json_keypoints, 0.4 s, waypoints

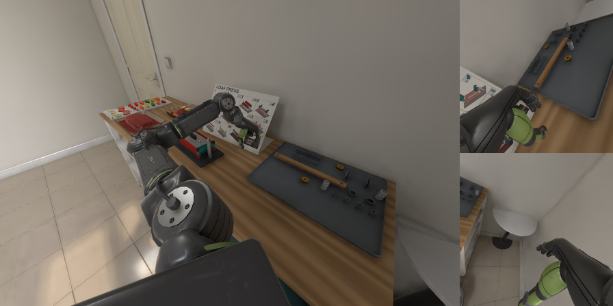R 279 -285 366, 0 0 -100, 100 0 0, 96, tips 15 -12 123, 21 106 124, 4 106 125, -13 107 122, -28 104 102. L 309 588 113, -1 0 -100, -100 3 1, 36, tips 15 -21 124, 24 -73 125, 6 -72 125, -10 -40 66, -21 -39 59. Base. Head 71 37. Camera 47 83 496, 26 75 -61, 94 -33 0
{"right": {"points": [278.8, -284.9, 485.7, 220.8, -285.2, 365.7, 336.8, -285.2, 365.7], "thumb": [15.0, -12.1, 123.1], "index": [21.1, 105.7, 124.2], "middle": [4.0, 106.3, 125.3], "ring": [-12.5, 106.7, 121.6], "little": [-28.1, 104.4, 102.2]}, "left": {"points": [309.8, 588.0, 232.7, 280.8, 588.8, 112.9, 337.1, 586.9, 112.4], "thumb": [15.0, -21.1, 124.1], "index": [24.1, -72.6, 125.5], "middle": [6.4, -72.2, 125.3], "ring": [-9.9, -40.0, 66.1], "little": [-21.4, -38.9, 59.4]}, "base": [0.0, 0.0, 0.000], "head": [1.237, 0.649]}

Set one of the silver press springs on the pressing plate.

{"right": {"points": [279.6, -285.1, 485.4, 221.7, -285.2, 365.4, 337.7, -285.2, 365.5], "thumb": [14.9, -12.0, 123.1]}, "left": {"points": [409.4, 482.7, 219.3, 381.4, 489.5, 99.4, 436.1, 475.6, 99.2], "thumb": [14.9, -20.4, 124.1], "middle": [6.4, -72.3, 125.3], "ring": [-9.9, -40.3, 65.8], "little": [-20.9, -38.9, 59.0]}, "base": [0.1, 0.0, 0.000]}
